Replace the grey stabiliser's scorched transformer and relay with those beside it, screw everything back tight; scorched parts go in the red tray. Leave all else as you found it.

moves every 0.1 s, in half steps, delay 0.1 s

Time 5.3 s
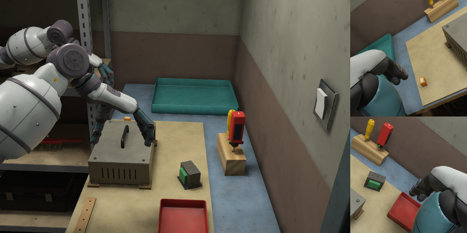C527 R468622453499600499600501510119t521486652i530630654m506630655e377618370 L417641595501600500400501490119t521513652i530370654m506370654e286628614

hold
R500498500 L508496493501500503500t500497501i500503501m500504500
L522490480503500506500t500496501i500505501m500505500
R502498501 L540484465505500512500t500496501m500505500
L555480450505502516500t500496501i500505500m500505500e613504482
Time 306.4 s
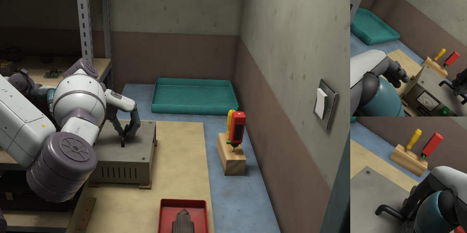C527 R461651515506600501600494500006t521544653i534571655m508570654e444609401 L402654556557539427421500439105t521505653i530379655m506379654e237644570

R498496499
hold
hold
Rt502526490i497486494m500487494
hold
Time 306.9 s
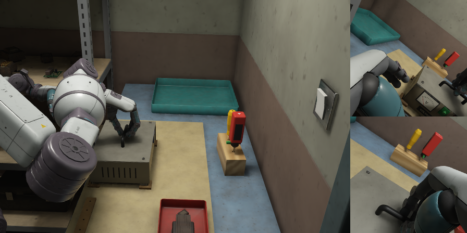C527 R461652515506600501600494500006t521544653i534571655m508570654e444609401 L402654556557539427421500439105t521505653i530379655m506379654e237644570

R500498500
R499502502
R497502501
R498502499
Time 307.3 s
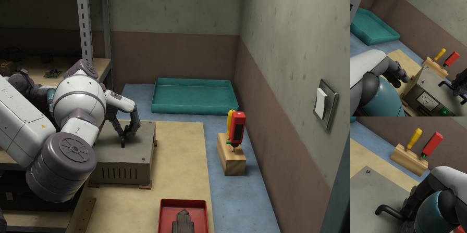C527 R461652515506600501600494500006t521544653i533570654m510570654e444609401 L402654556557539427421500439105t521505653i530379655m506379654e237644570

hold
R498504499t501517494i499491497m498491496
R500502500t500504499i500498499m500498499
Rt500499500i500501500m500501500
hold
Rt500499500i499501500m500501500
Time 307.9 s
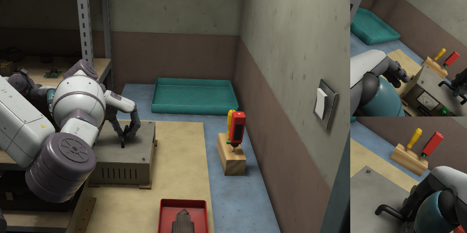C527 R461652515506600501600494500008t521543653i534572655m510571655e444609401 L402654556557539427421500439105t521505653i530379655m506379654e237644570

hold
Rt500497500i500504500m500504500
R500498500t500492500i500508500m500509500
R500492500t500489500i501510500m500511500
R500478500t500488500i500511500m499511500
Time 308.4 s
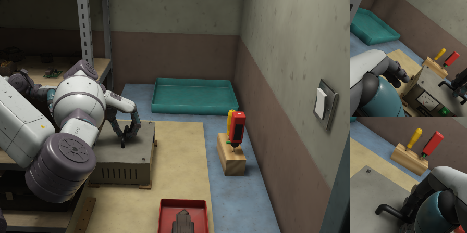C527 R461653515506600501600494500014t521541653i533574655m510574655e444609401 L402654556557539427421500439105t521505653i530379655m506379654e237644570

R503460499t500499500i500501500m499500500
R512442500t501500500i500501500m499500500e519474503
R535432499500498500500t500498500i500503500m500503500e525464500
R573442497t500492500i500508500m500508500e523458492
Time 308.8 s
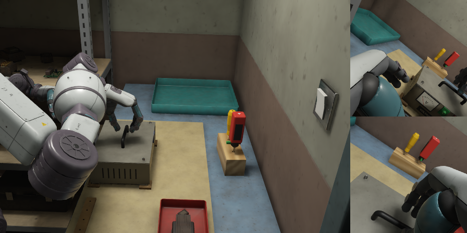C527 R461645515506600501600494500030t521532653i533583655m509583655e446607401 L402654556557539427421500439105t521505653i530379655m506379654e237644570

R603458495500498504500t500489500i500510500m500511500e518458487
R619458495501498503500t500488500i500511500m500511500e518456487
R619462495501496503500t500489500i500511500m500511500e516462491
R618464497501496503500t500491500i500510500m500509500e515466497
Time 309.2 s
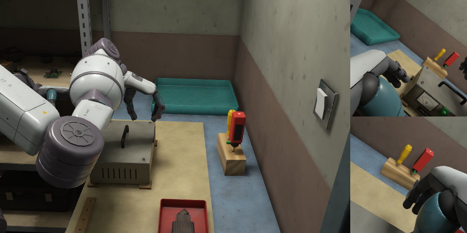C527 R478635514505600500600495501048t521524653i533592655m509592655e451598399 L402654556557539427421500439105t521505653i530379655m506379654e237644570

R619460495
R619460495500498500500
R619466495499496502500
R621464496502496501500m500501500
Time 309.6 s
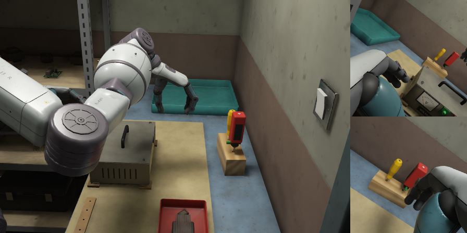C527 R507626513502600500600498504069t521513653i533603655m509603655e454591401 L402654556557539427421500439105t521505653i530379655m506379654e237644570

R621466496502498501500e522476526
R621472496500498500500
R621480496
R617492496501498498500
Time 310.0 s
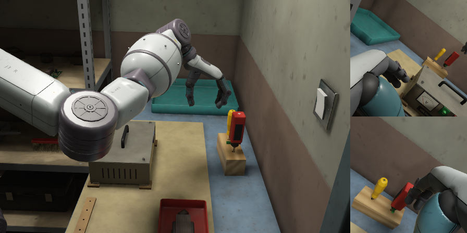C527 R533619512499600500600501506070t521513653i533603655m509603655e459586407 L402654556557539427421500439105t521505653i530379655m506379654e237644570

R607504497
R582512497
R553516499
R528522499
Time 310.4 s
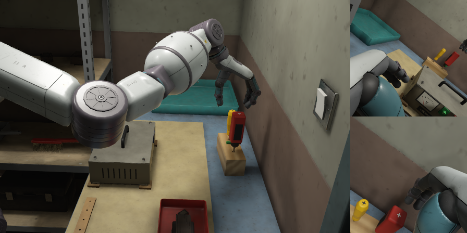C527 R555618511498600500600502507070t521513653i533603655m509603655e463585417 L402654556557539427421500439105t521505653i530379655m506379654e237644570

R509524500e499502502
hold
R501502498
R500504500
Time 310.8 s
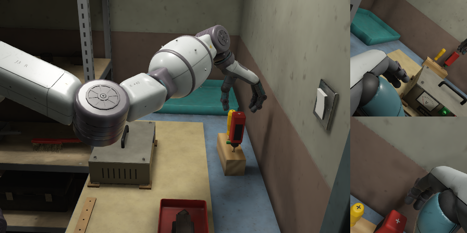C527 R559622511500600500600500507070t521513653i533603655m509603655e463585418 L402654556557539427421500439105t521505653i530379655m506379654e237644570

hold
hold
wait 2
L502500501
hold
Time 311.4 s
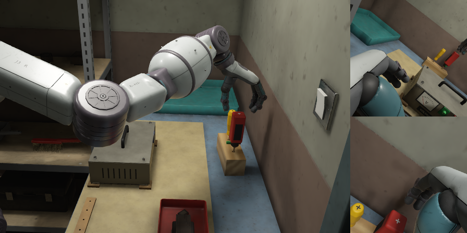C527 R559622511500600500600500507070t521513653i533603655m509603655e463585418 L402654556557539427421500439105t521505653i530379655m506379654e237644570

hold
R501514507
R502530513
R504552514 L500500500
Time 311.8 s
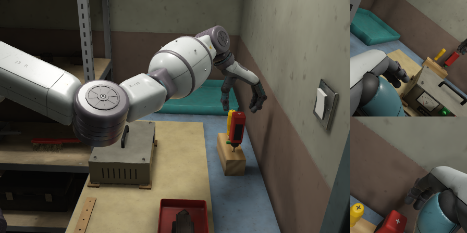C527 R559623511500600500600500507070t521513653i533603655m509603655e463586418 L402654556557539427421500439105t521505653i530379655m506379654e237644570

R504566509
R502576505
R500578500
R500564500501502498500e493520501
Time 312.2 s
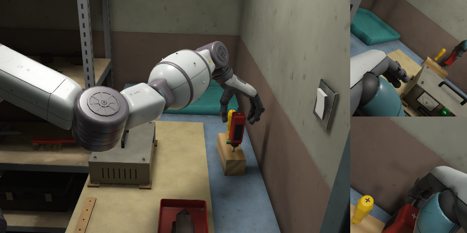C527 R559637514499600500600501507070t521513653i533603655m509603655e461591421 L402654556557539427421500439105t521505653i530379655m506379654e237644570

R498552499
R500536500
R500528500
R499516502
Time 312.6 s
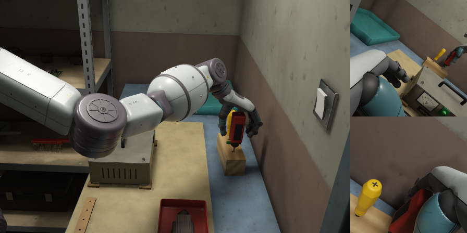C527 R559648513500600500600500506070t521513653i533603655m509603655e460595421 L402654556557539427421500439105t521505653i530379655m506379654e237644570

hold
R500500500
Rt500503500i500498500m500498500
Rt500506500i500495500m500495500
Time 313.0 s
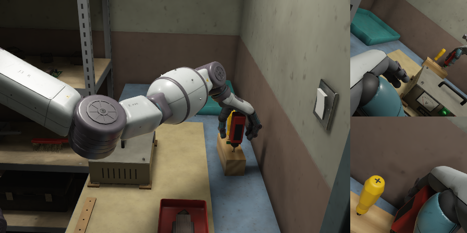C527 R559651514500600500600500506070t521513653i533603655m509603655e460596422 L402654556557539427421500439105t521505653i530379655m506379654e237644570

Rm500495500
Rt500505500i500495500m500495500
Rt500504500i500495500m500495500
Ri500495500m500495500
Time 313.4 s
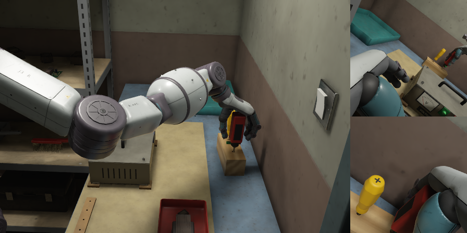C527 R559651514500600500600500506059t521519653i533598655m509598655e460596422 L402654556557539427421500439105t521505653i530379655m506379654e237644570

Rt500503500i500495500m500494500
Rt500503500i500495500m500495500
Rt500504500i500495500m500494500
Ri500495500m500494500
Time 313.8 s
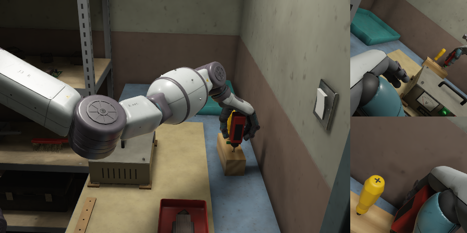C527 R559651514500600500600500506049t521522653i533591655m509591655e460596422 L402654556557539427421500439105t521505653i530379655m506379654e237644570

Rt500504500i500495500m500494500
Rt500504500i500495500m500494500
Rt500504500i500495500m500499500
Rt500499500i500499500m500499499
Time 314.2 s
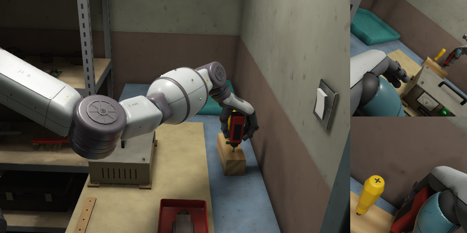C527 R559651514500600500600500506040t521525653i533586655m509585655e460596422 L402654556557539427421500439105t521505653i530379655m506379654e237644570

Rt501512498i500494498m500493497
Rt502526494i499488497m499487495
R500498500t503535490i498484496m499483494
R500486500i498484496
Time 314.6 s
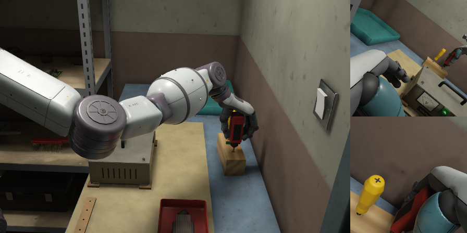C527 R559651514500600500600500506037t522527653i534584654m509584654e460596422 L402654556557539427421500439105t521505653i530379655m506379654e237644570

R500472500t503535490i498482495m499482494
R500456500
R498446499
R498432499
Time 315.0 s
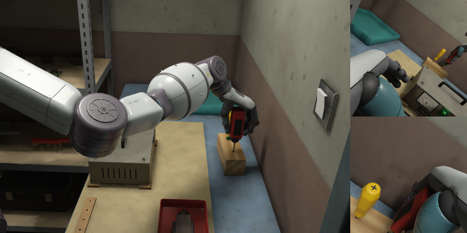C527 R559645514500600500600500506036t522528653i534584655m509583655e460595421 L402654556557539427421500439105t521505653i530379655m506379654e237644570

R500422500
R500432500e512470500
R500456500e509476500
R500476500
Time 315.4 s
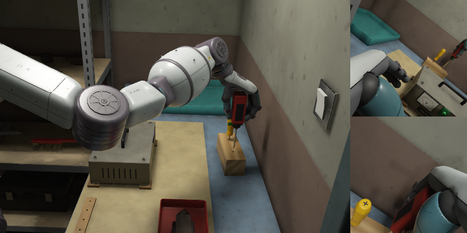C527 R559630514500600500600500506036t522528653i534584655m509583655e462589420 L402654556557539427421500439105t521505653i530379655m506379654e237644570

hold
hold
hold
R482490499 L510488499
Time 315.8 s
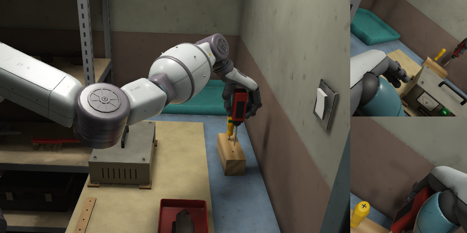C527 R559629514500600500600500506036t522528653i534584655m509583655e463588420 L402654556557539427421500439105t521505653i530379655m506379654e237644570

R460486498 L524476497
R434478496 L543460496
R410474494 L556450494500502500500
R391468499499498502500 L565444495
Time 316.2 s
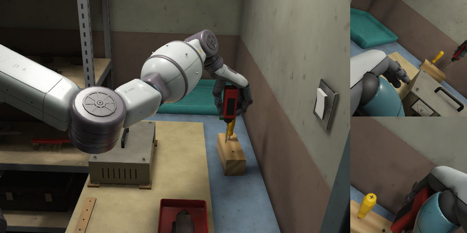C527 R551626513501600500600499506036t522528653i534584655m509583655e461588416 L408649556557539427421500439105t521505653i530379655m506379654e243648568

R381470505499496502500e487494454 L569446495500502500500
R375476516499486502500e488492459 L574450495500502500500
R373482524498476504500e489494466 L575454496502502501500
R373488531498472504500e490500476 L579458493502502501500
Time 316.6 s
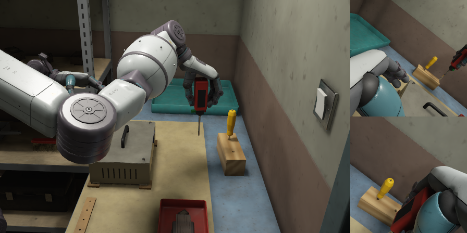C527 R523620515501600500599499513036t522528653i534584655m509583655e458588405 L425636554555539426420500441105t521505653i530379655m506379654e263656569

R376490534499470502500e493502484 L582462493500502500500
R375494536499470502500e495506493 L581470494500502500500
R374494538498472504500e497508501 L576474494501502498500
R374492538498472504500e500510509 L559482496500502500500
